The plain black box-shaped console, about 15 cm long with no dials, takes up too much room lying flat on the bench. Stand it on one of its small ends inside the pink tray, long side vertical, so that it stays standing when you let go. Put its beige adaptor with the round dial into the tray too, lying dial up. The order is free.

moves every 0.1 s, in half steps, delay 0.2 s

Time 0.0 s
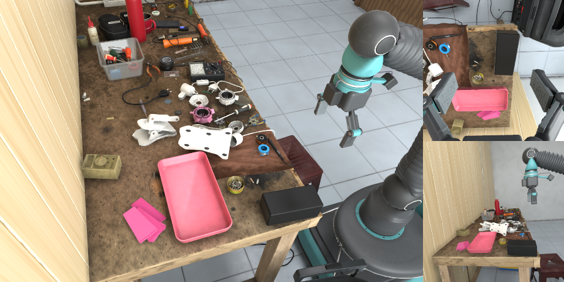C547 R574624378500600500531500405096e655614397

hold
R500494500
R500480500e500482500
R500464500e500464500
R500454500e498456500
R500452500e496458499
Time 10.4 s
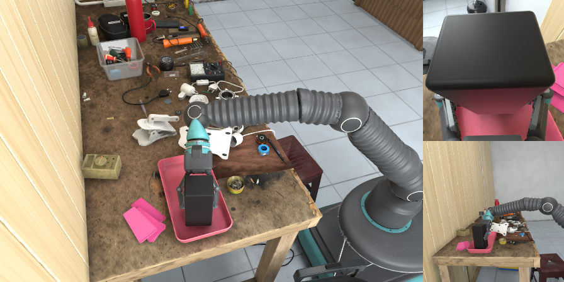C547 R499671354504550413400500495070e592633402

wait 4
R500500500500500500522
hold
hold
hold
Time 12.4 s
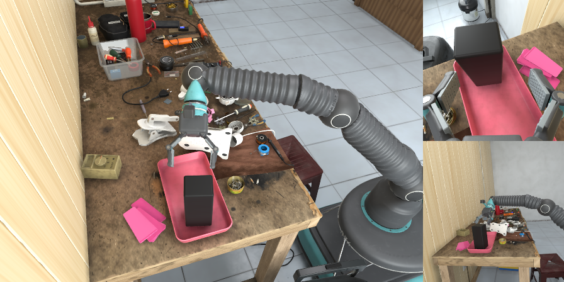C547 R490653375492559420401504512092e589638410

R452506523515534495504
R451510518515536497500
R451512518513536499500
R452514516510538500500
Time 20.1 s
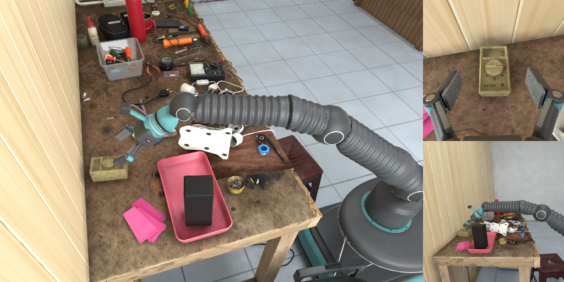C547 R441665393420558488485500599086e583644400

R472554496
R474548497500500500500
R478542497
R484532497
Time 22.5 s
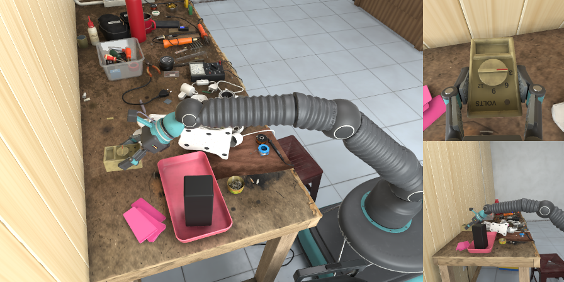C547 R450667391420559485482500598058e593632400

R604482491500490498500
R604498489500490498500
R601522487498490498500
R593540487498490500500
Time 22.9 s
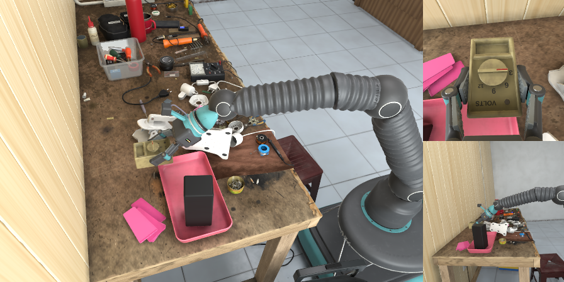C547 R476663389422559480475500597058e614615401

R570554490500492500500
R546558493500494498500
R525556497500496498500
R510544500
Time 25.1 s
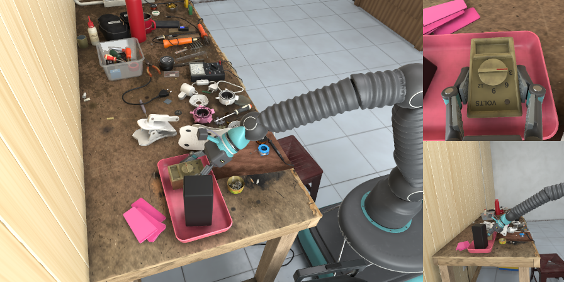C547 R490682387423559475469500595058e623610401

hold
R500500500500500500520
hold
hold
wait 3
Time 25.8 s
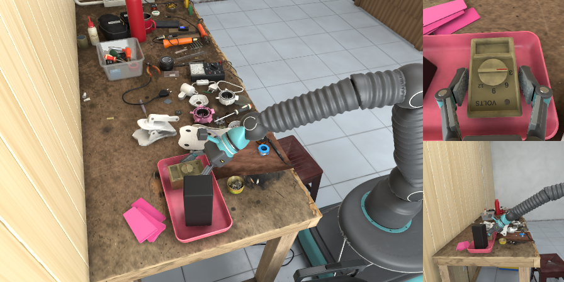C547 R490682387423559475469500595078e623610401

R502498500
R510480502
R521456507
R532432511
R540420515
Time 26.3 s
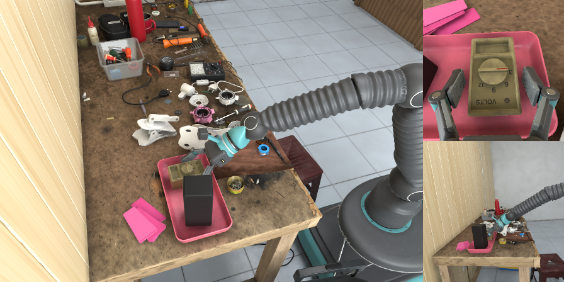C547 R491679388423559475469500595078e627608401

R544410515
R546408514
R542414513
R534426511
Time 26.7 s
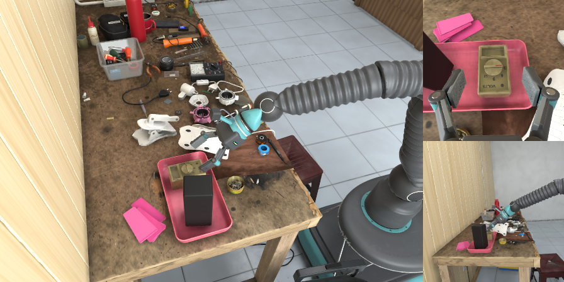C547 R500661391423559475469500595078e640603402

R519458506
R506486501
R500498500
hold
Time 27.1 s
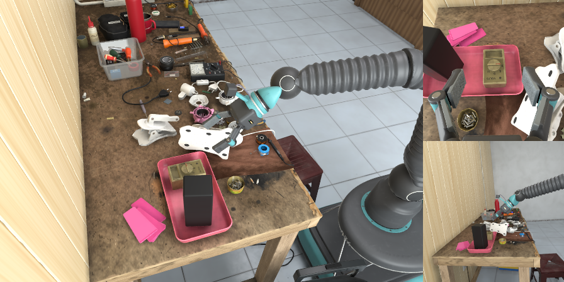C547 R506649393423559475469500595078e646602402

R500500500
hold
hold
hold
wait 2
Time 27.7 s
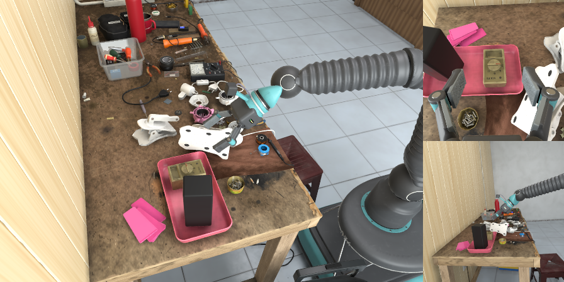C547 R506649393423559475469500595078e646602402

hold
hold
hold
hold
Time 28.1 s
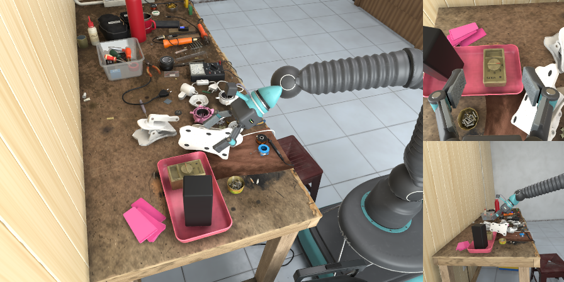C547 R506649393423559475469500595078e646602402

hold
hold
hold
hold
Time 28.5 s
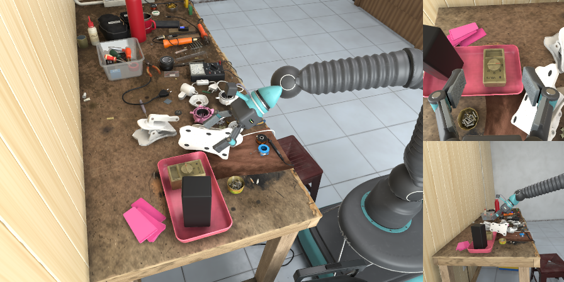C547 R506649393423559475469500595078e646602402

hold
hold
hold
hold
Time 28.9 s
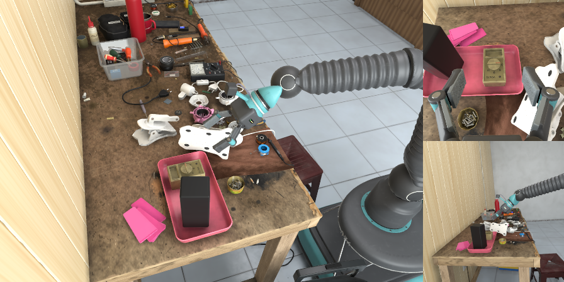C547 R506649393423559475469500595078e646602402

done
